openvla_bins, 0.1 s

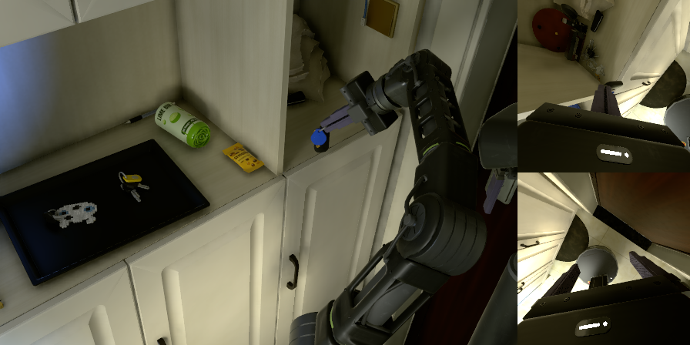R 537 74 1181, -2 74 67, 99 9 -6, 110. L 148 -102 1196, -54 26 80, 58 81 12, 3. Camera 1985, 2 -74 -67

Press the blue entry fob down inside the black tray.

128 128 128 128 128 128 255 115 136 118 128 126 126 10
